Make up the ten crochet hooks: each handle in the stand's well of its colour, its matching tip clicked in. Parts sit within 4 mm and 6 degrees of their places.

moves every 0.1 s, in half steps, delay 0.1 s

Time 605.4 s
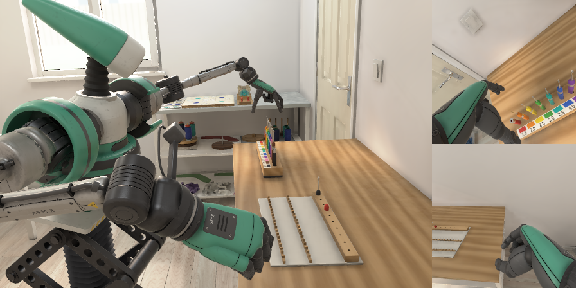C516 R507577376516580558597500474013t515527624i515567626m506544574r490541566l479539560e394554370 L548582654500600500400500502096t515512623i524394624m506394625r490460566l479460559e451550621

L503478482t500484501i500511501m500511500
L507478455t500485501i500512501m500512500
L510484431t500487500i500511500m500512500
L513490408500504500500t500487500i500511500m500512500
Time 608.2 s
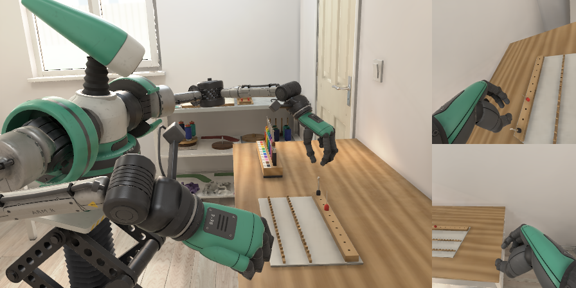C516 R507577376516580558597500474013t515527624i515567626m506544574r490541566l479539560e394554370 L570593513503600498427504568018t515470624i524436626m506437625r490460566l479461560e493552591

L505544448501506498500
L504536474
L502524490498502499500
L501516498
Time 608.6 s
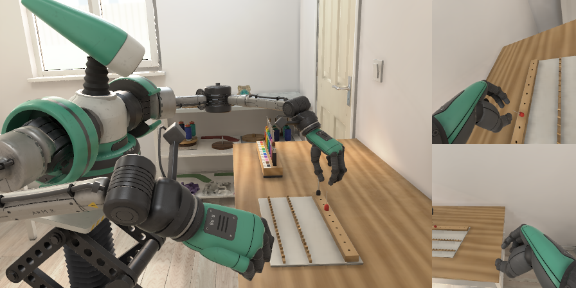C516 R507578376516580558597500474013t515527624i515567626m506544574r490541566l479539560e394554370 L572602501504600499431504572018t515470624i524436626m506437625r490460566l479461560e498556582

L500510500
hold
hold
hold
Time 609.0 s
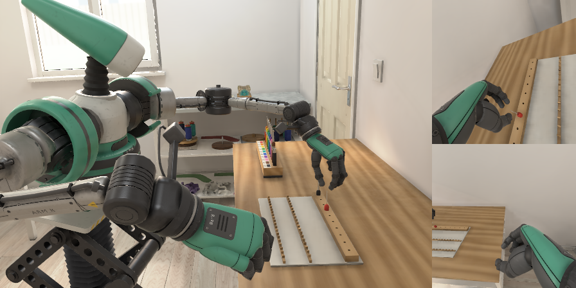C516 R507577376516580558597500474013t515527624i515567626m506544574r490541566l479539560e394554370 L572605500504600498431505573018t515470624i524436626m506437625r490460566l479461560e498557582

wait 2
L497520501500498500500
L496540500
L498556499
L500558500
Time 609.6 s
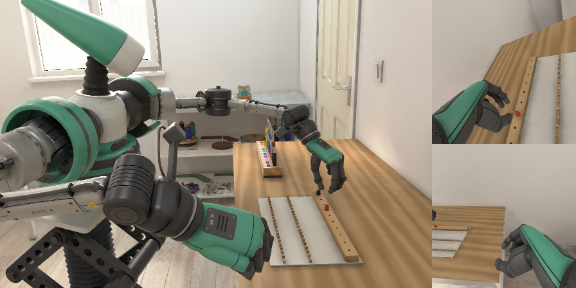C516 R507577376516580558597500474013t515527624i515567626m506544574r490541566l479539560e394554370 L571609501504600498431504572018t515470624i524436626m506437625r490460566l479461560e498559582

L500554500e501514496
L498538499
L500520500
L499510502
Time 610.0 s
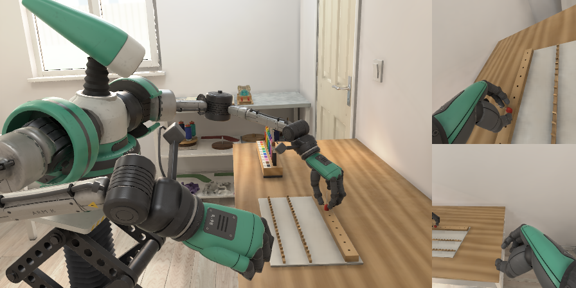C516 R507578376516580558597500474013t515527624i515567626m506544574r490541566l479539560e394554370 L572620500504600498431505572018t515470624i524436626m506437625r490460566l479461560e498562582

hold
hold
hold
Lt500498500i500503500m500502500
Lt500495500i500506500m500504500
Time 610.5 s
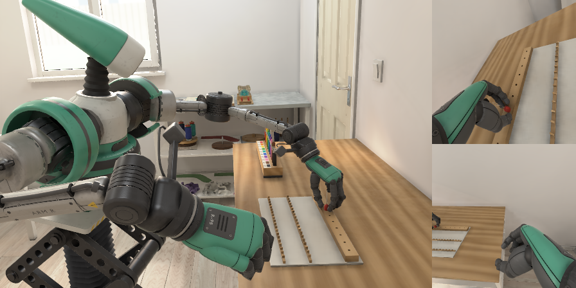C516 R507577376516580558597500474013t515527624i515567626m506544574r490541566l479539560e394554370 L571621501504600498431505572018t515470624i524436626m506437625r490460566l479461560e498562582

hold
L500500500t500496500i500506500m500504500
Lt500496500i500506500m500504500
Lt500498500i500504500m500504500
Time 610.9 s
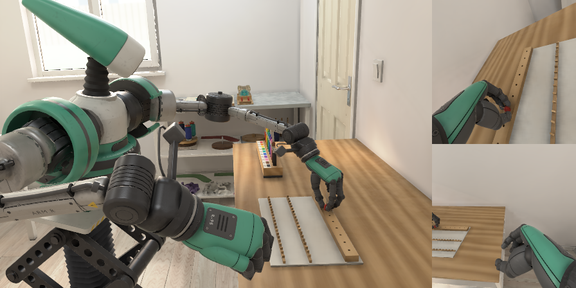C516 R507577376516580558597500474013t515527624i515567626m506544574r490541566l479539560e394554370 L572621501504600498431505572008t515465624i524442626m506441625r490460566l479461560e498562582

Lt500501500i499500499m500504500
Lt500496499i499504499m500501500
Lt501488496i498507497m500503498r500500498l500499498
Lt501485495i498509497m500504497r500500497l500500497
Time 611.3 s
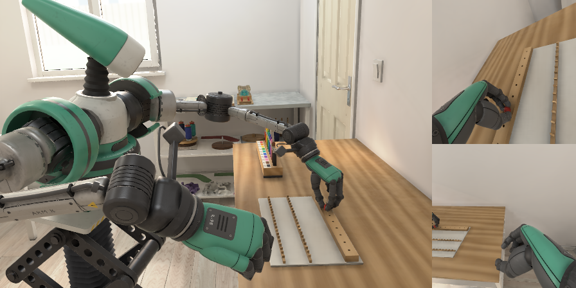C516 R507577376516580558597500474013t515527624i515567626m506544574r490541566l479539560e394554370 L572621500504600498431505572006t515465625i524444626m506443626r490460566l479461560e498563582

L500498500l501500497
L500492500m500505498r500500497l501500497
L500482500r500500497
L500468500l500500498
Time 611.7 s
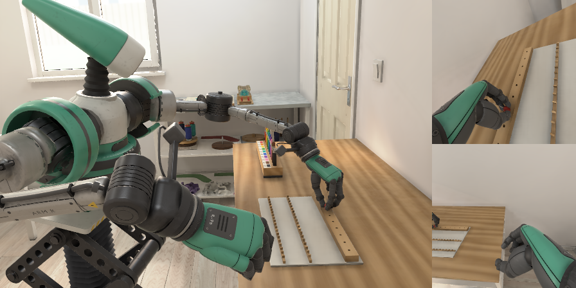C516 R507577376516580558597500474013t515527624i515567626m506544574r490541566l479539560e394554370 L572621500504600498431505572004t514463624i524445626m506443625r490460563l479461557e498562582

L498452499t502488496r500500497l500500498
L498430499
L499412504r500499497l500499498
L497410518500498500500e494464515
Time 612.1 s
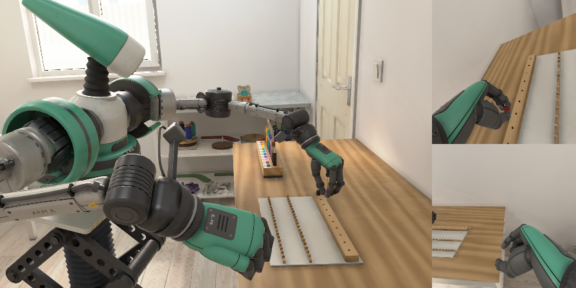C516 R507577376516580558597500474013t515527624i515567626m506544574r490541566l479539560e394554370 L571611500504600498431505572004t514463624i524445626m506443625r490460560l479461554e498559583

L495418535500494500500e488464525
L493428562500490500500r500499498l500499498
L488440584499486502500
L487448598499484502500t503487496m499506497
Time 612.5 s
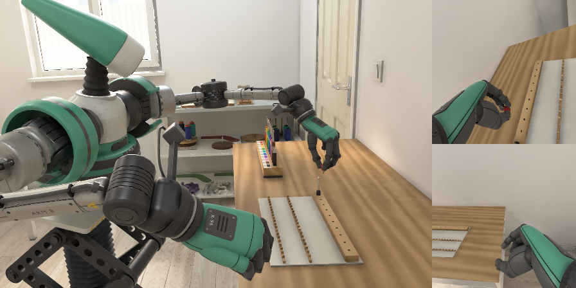C516 R507578376516580558597500474013t515527624i515567626m506544574r490541566l479539560e394554370 L570592510505600498427505568004t514463624i524445626m506443625r490459557l479459552e495552588

L485458602500484500500t503485495i498509497m499507497r499499499l500499499
L484466605500482500500t503483494m500507496l500499500
L486470606500480500500i498511497r499498499
L486474606502478501500i498511496
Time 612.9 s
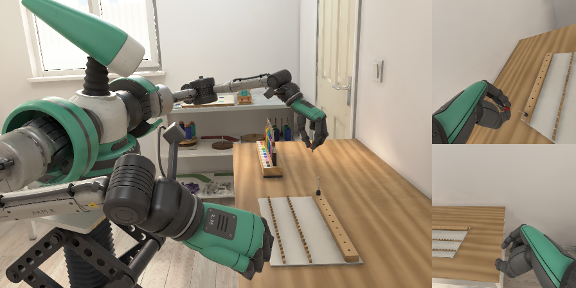C516 R507577376516580558597500474013t515527624i515567626m506544574r490541566l479539560e394554370 L567584529505600498420506559003t515463624i524445626m506444625r490458556l478458551e485551601

L485476608501478503500m499508497
L485476608499478502500t502485495i497509496m499507497
L485476608500478500500t502488496i498506497m499505497
L483480607500476500500t502487496i498507498
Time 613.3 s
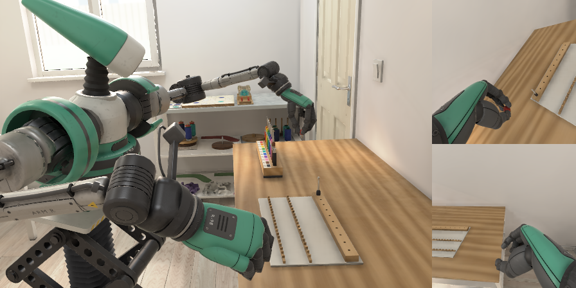C516 R507577376516580558597500474013t515527624i515567626m506544574r490541566l479539560e394554370 L564578555505600498410506544003t515463624i524446626m506444625r490457556l478458551e473550611

L485484608500476500500t502488496m500505498
L485488608500474500500
L484492610500474500500
L484496610500474500500
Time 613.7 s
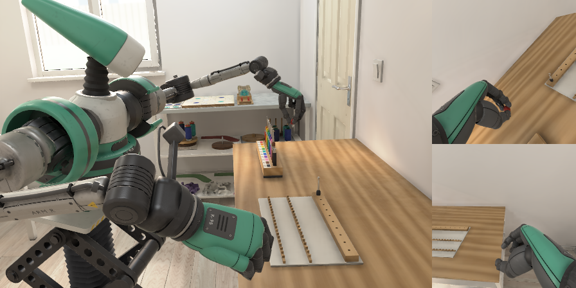C516 R507577376516580558597500474013t515527624i515567626m506544574r490541566l479539560e394554370 L561575575506600499404506529003t515463624i525445626m506443625r490457556l478458551e461550617

L484498610500476500500
L484500610500476500500
L484498610500476500500
L484498610500476500500e471506508
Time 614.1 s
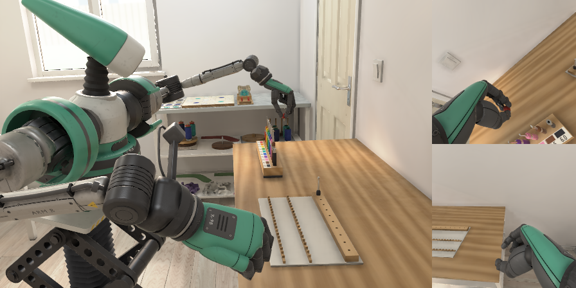C516 R507577376516580558597500474013t515527624i515567626m506544574r490541566l479539560e394554370 L557575601506600499401506509003t515463624i525445626m506444625r490457556l478458551e451550621

L484500610502476501500e477508508
L484500610502476501500e481508505
L485496608501478498500i497508496m500506497
L484502610500478500500
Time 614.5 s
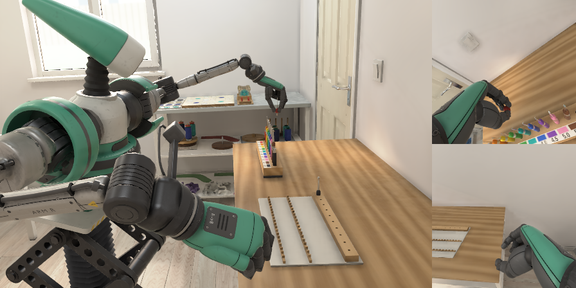C516 R507577376516580558597500474013t515527624i515567626m506544574r490541566l479539560e394554370 L554575625506600500401506491003t515463624i525445626m506444625r490457556l478458551e446551622

L484500610500480500500
L485502608500482500500t503486495i498509497m500506497
L486506606500482500500t503484494i498510496m500507496
L488516596502484501500
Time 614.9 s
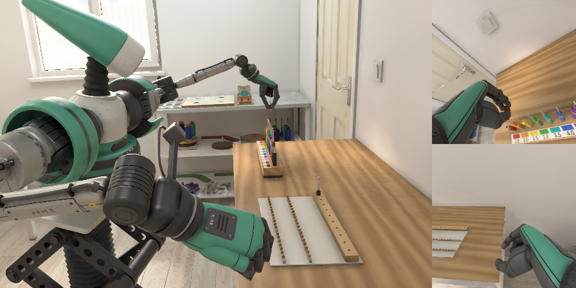C516 R507577376516580558597500474013t515527624i515567626m506544574r490541566l479539560e394554370 L550575648506600500403506477003t515463624i524445626m506444625r490457556l478458551e445551622

L488530579503488499500
L493546551503490499500
L496560526500492500500
L498564510t502487495i497509497m500506497
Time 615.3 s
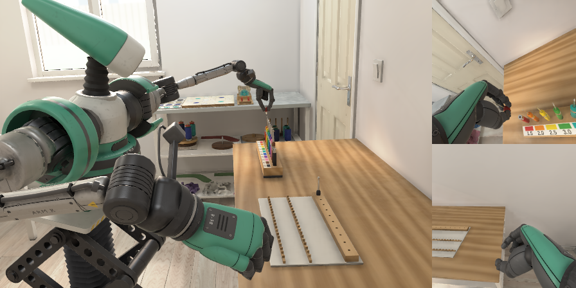C516 R507577376516580558597500474013t515527624i515567626m506544574r490541566l479539560e394554370 L548583662506600501405506469003t515462624i525446626m506444624r490457556l478458551e447551622

L499562504t502489497i497507498m500505498
L500546500
L501530498
L501516498i498508497
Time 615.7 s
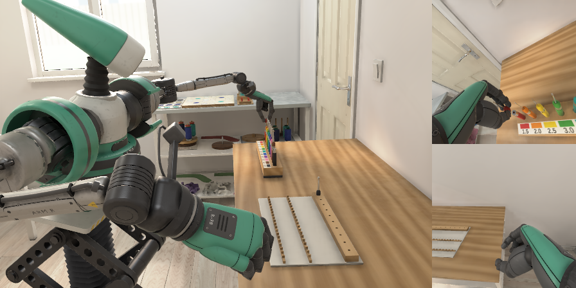C516 R507577376516580558597500474013t515527624i515567626m506544574r490541566l479539560e394554370 L548594663506600501406506468004t515463624i524445626m506443625r490457556l478458551e445551622

L500510500
hold
hold
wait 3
L497500497503500499500
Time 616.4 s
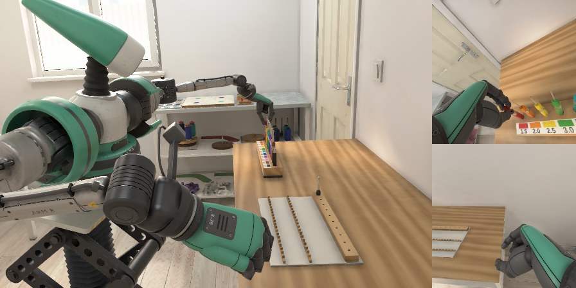C516 R507577376516580558597500474013t515527624i515567626m506544574r490541566l479539560e394554370 L548596663506600501406506468003t515463624i524445626m506443625r490457556l478458551e445551622

L496502494
L498504499502498501500
L501508503
L501510503
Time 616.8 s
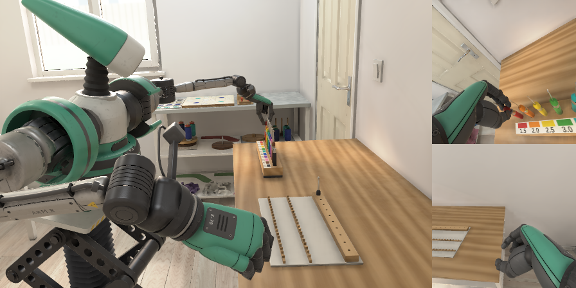C516 R507577376516580558597500474013t515527624i515567626m506544574r490541566l479539560e394554370 L548597663507600503406507468003t515463624i524445626m506443625r490457556l478458551e444551622

L500510500
L498512499t502488496i498508497
L498512499t502486495i498509496m499507497
L500512500t503484494i497510496
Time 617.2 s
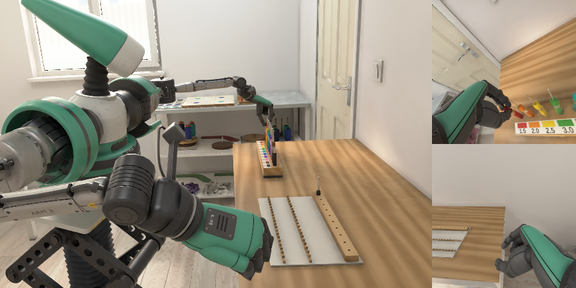C516 R507577376516580558597500474013t515527624i515567626m506544574r490541566l479539560e394554370 L548598663506600503406507467003t515463624i524445626m506443625r490457556l478458551e444551622

Lt503483494m500508497
Lt503484494
Li497511496
hold
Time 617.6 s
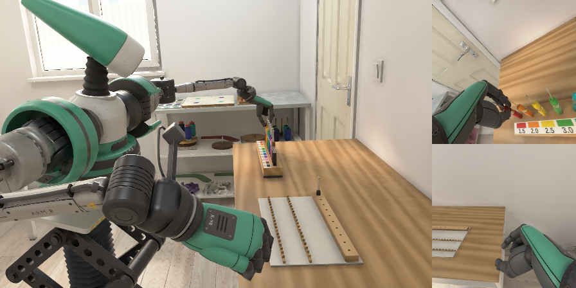C516 R507578376516580558597500474013t515527624i515567626m506544574r490541566l479539560e394554370 L548599663507600503406507467003t515462624i524445626m506444625r490457556l478458551e444551622

Lt502488496i498508497m499506497
Lt500496499i499503499m500502499
Lt500501500i500499500m500499500
Lt500501500i500498500
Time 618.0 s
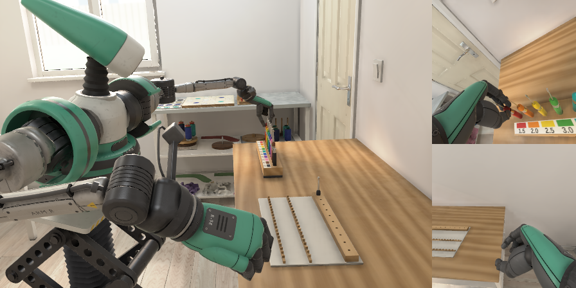C516 R507577376516580558597500474013t515527624i515567626m506544574r490541566l479539560e394554370 L548599663507600503406507467003t515462624i525445626m506444625r490457556l478458551e444551622

Lt500502500i500498500m500498500
Lt500502500i499498500m500497500
Lt500505500i500493500m500494500r500501501l500501501
Lt500508500i499490499m500491500r500501502l500500503
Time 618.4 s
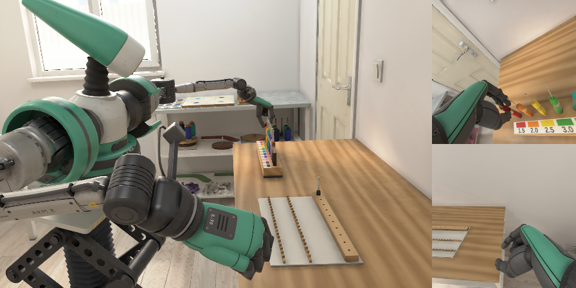C516 R507577376516580558597500474013t515527624i515567626m506544574r490541566l479539560e394554370 L548600663506600503406507467009t515466624i524442626m506440625r490457556l478458551e444551622

Lt500506500i500493499m500495500r500502506l500501504
Lr500501504l501502506
L500496500r500501507
L500484500r500501505l501501502
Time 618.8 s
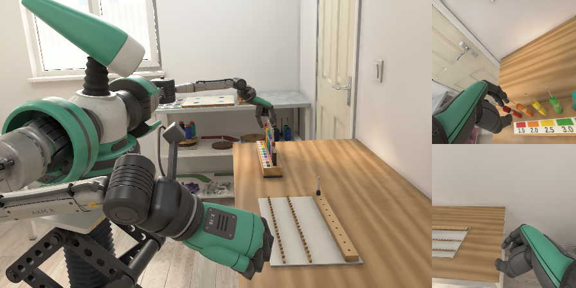C516 R507577376516580558597500474013t515527624i515567626m506544574r490541566l479539560e394554370 L548600663506600503406507467023t515472624i524434625m506434625r490459561l478460556e444551622

L500470500500502500500i500501500r500501503l500500502
L502458501499510502500r500500502
L504450501500520504500
L504454501500530506500l501500501
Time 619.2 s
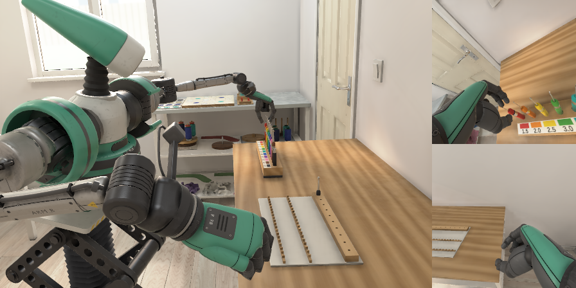C516 R507577376516580558597500474013t515527624i515567626m506544574r490541566l479539560e394554370 L548593663505600502404506472023t515472624i524434625m506434625r490460565l478460559e445551622

L502462501499534508500
L503464499499534508500
L503466499498532506500
L502478501499520504500
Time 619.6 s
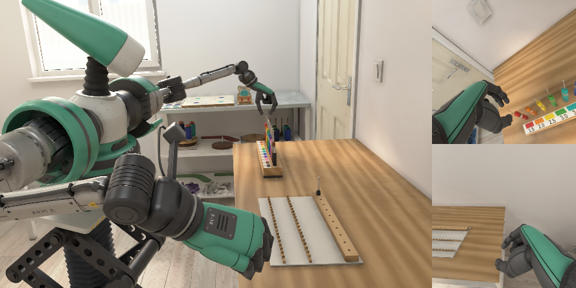C516 R507577376516580558597500474013t515527624i515567626m506544574r490541566l479539560e394554370 L548584663500600501400501496022t515472624i524435625m506434625r490459566l479460559e454550620

L500492500
hold
hold
hold
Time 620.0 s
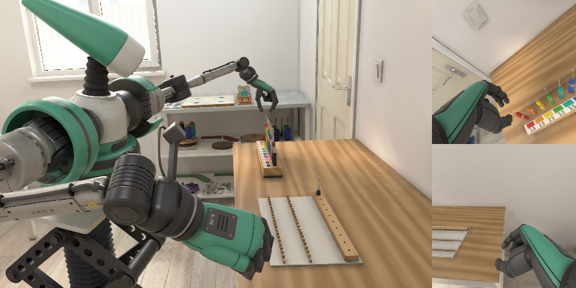C516 R507577376516580558597500474013t515527624i515567626m506544574r490541566l479539560e394554370 L548582663499600500400499501022t515472624i524435625m506434625r490459566l479460559e458550618

Lt500504501i499494502m500503498
Lt500516502i497481503m499515486
Lt500530501i495469501m499521469
Lt500534498i492468497m500519460
Lt501526496i494478495m501507466
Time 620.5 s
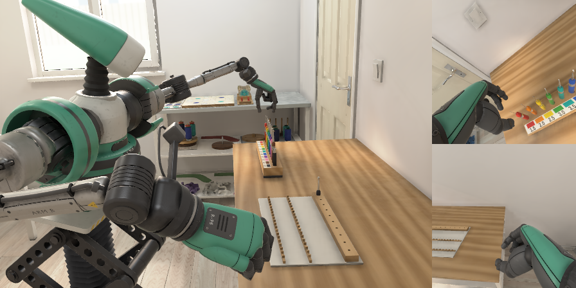C516 R507577376516580558597500474013t515527624i515567626m506544574r490541566l479539560e394554370 L549583663499600501400499501033t515481626i522422628m505444616r490459566l479460559e458550618

Lm501501481
Lm501500492
Lt500502500m500500497
hold
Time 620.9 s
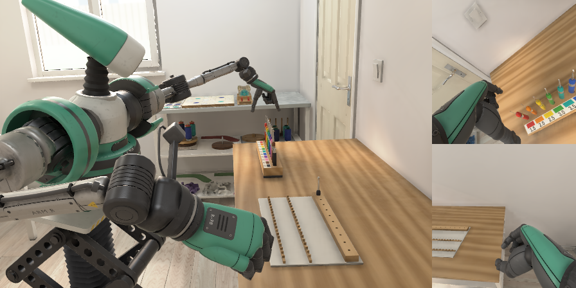C516 R507577376516580558597500474013t515527624i515567626m506544574r490541566l479539560e394554370 L548583663499600501400499501069t515512623i516398625m506457577r490459566l479460559e458550618

hold
Lt500497501i500503500
L500500500t499491502i499508501
Lt499486501i499511500
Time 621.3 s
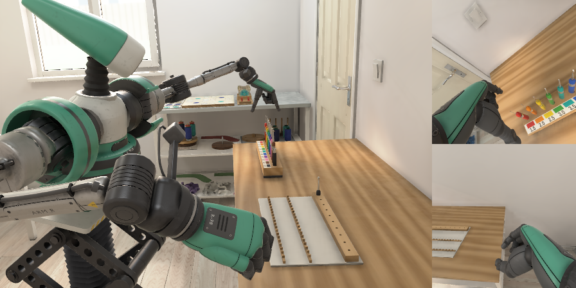C516 R507577376516580558597500474013t515527624i515567626m506544574r490541566l479539560e394554370 L548583663499600501400499501069t515512623i516399625m506457575r490459566l479460559e458550619

Lt500488501
L500500500t500490500
Lt500489500i500505499
Lt500490500i500510500
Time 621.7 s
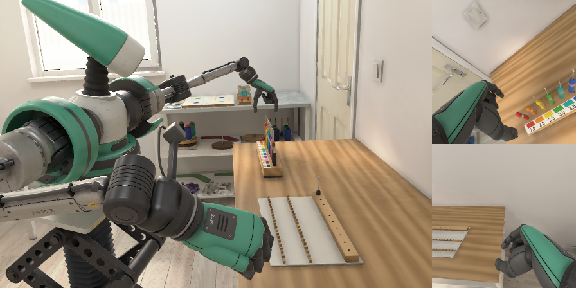C516 R507577376516580558597500474013t515527624i515567626m506544574r490541566l479539560e394554370 L549583663499600501400499501049t515498625i515410626m506457575r490459566l479460559e458550618

Lt500490500i500512500
Lt500491500i500512500
Lt500491500i500512500
Lt500492500i500512500
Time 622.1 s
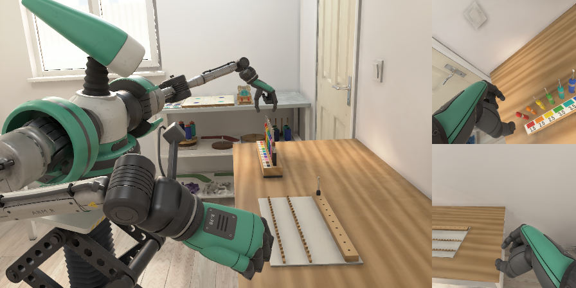C516 R507577376516580558597500474013t515527624i515567626m506544574r490541566l479539560e394554370 L549583663499600501400499501031t515486625i515423625m506457575r490459566l479460559e458550618

Lt500491500i500511500
Lt500489500i500506500
Lt500497499i500504499
Lt501492498i502510498m500500498r500500498l500500499
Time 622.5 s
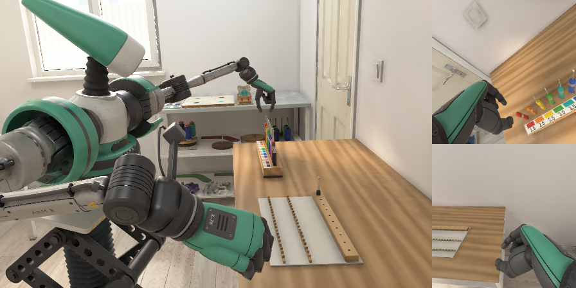C516 R507577376516580558597500474013t515527624i515567626m506544574r490541566l479539560e394554370 L549583663499600501400499501016t515477625i515434626m506457575r490459566l479460559e458550618

Lt500497500i500501500m500499500r500501500l500501500
Lt501494499i501505499m500500499r500500499
Lt500502501i499496501m500500501r500500501
Lt500501500
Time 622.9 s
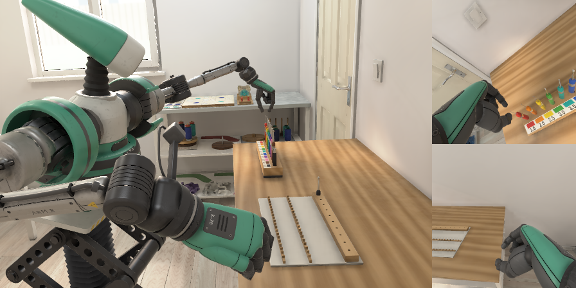C516 R507577376516580558597500474013t515527624i515567626m506544574r490541566l479539560e394554370 L549583663499600501400499501006t515469624i516440625m506456574r490460566l479461559e458550618

L500502500
L500504500
L498506499
L498506499
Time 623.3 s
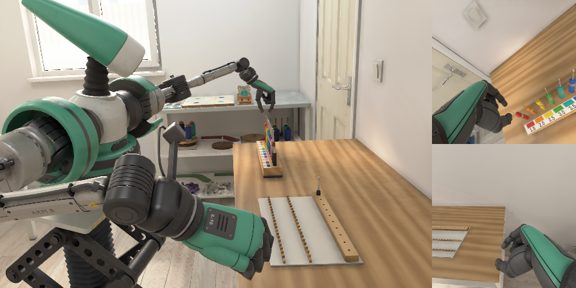C516 R507577376516580558597500474013t515527624i515567626m506544574r490541566l479539560e394554370 L549583663499600501400499501008t515470624i516438625m506457574r490460566l479461559e458550619

L500508500
L500510500
L500512500
L497512501
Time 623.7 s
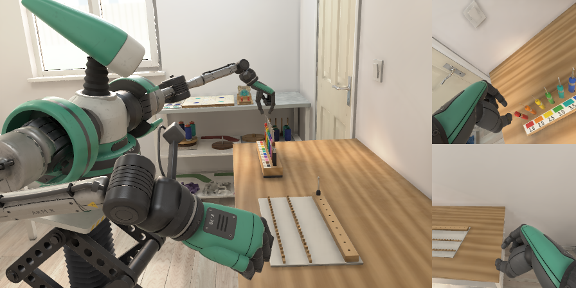C516 R507577376516580558597500474013t515527624i515567626m506544574r490541566l479539560e394554370 L549585663499600501400499501008t515470624i515438625m506457574r490460566l479461559e457550619

L497510501
L500510500
L500512500
L500514500
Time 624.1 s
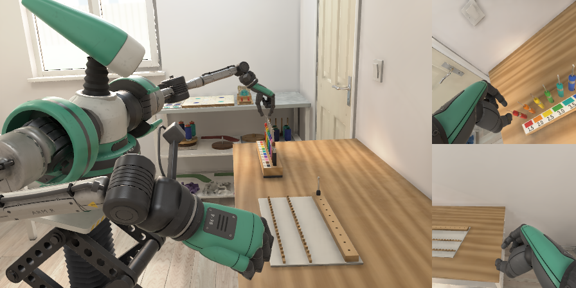C516 R507577376516580558597500474013t515527624i515567626m506544574r490541566l479539560e394554370 L548587663499600501400499501008t515470624i515438625m506457574r490460566l479461559e457550619

L498514499
L498514499
L500512500
L500512500
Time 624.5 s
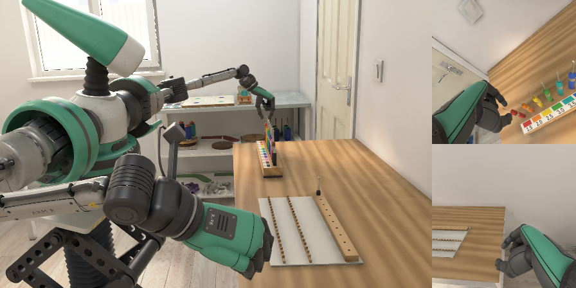C516 R507577376516580558597500474013t515527624i515567626m506544574r490541566l479539560e394554370 L548591663499600501400499501008t515470624i515438625m506457574r490460566l479461559e456551619

L500512500
L500512500
L498510499
L498510499
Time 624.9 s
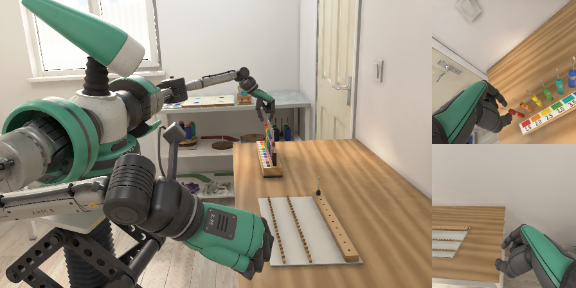C516 R507577376516580558597500474013t515527624i515567626m506544574r490541566l479539560e394554370 L548593663499600501400499501008t515470624i515438625m506457574r490460566l479461559e456551619

L500508500
L500508500
L500506500
L497504501
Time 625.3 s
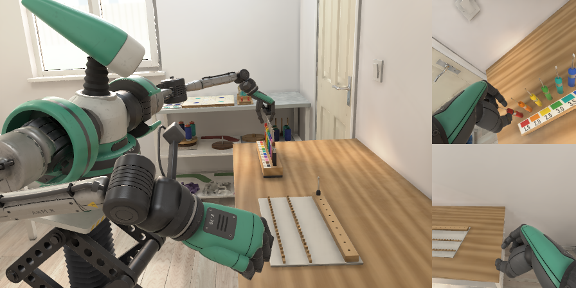C516 R507577376516580558597500474013t515527624i515567626m506544574r490541566l479539560e394554370 L548595663499600501400499501008t515470624i515438625m506457574r490460566l479461559e455551620

L500502500
L500502500
hold
hold
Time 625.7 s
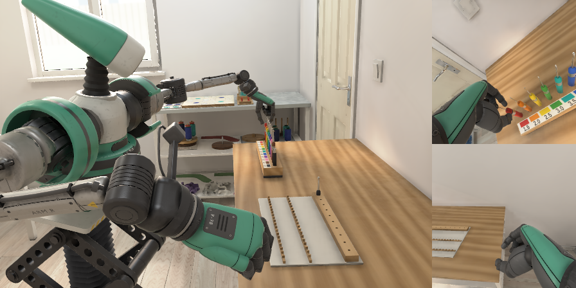C516 R507577376516580558597500474013t515527624i515567626m506544574r490541566l479539560e394554370 L548596663499600501400499501008t515470624i515438625m506457574r490460566l479461559e455551620

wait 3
Lt500496500i501505500
L499498502
Lt500496500i501505500
Lt500496500i500505500
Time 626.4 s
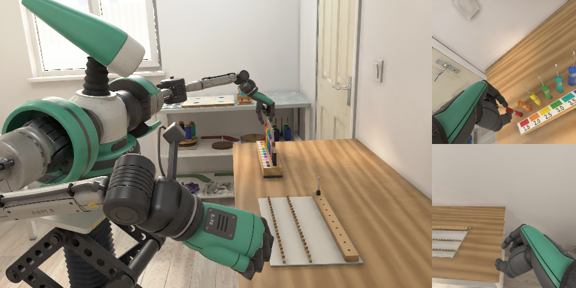C516 R507577376516580558597500474013t515527624i515567626m506544574r490541566l479539560e394554370 L548596663499600501400499501002t515467624i516442626m506457574r490460566l479461559e455551620

Li500505500
L498500499t499496500i500506500
Lt499500500i500502499
Lt500493498i501508497m500500499r500500499
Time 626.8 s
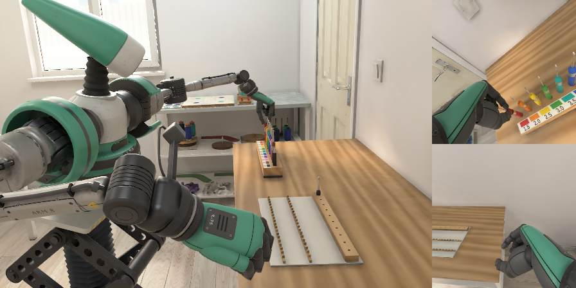C516 R507577376516580558597500474013t515527624i515567626m506544574r490541566l479539560e394554370 L548596663499600501400499501000t515464624i516445626m506457574r490460566l479461559e455551620

Lt501493498m500500497r500500498l500499498
Lt501491498i501507498r500500497l501499498
Lm500500497l501499498
Lm500500498r500499498l501500498
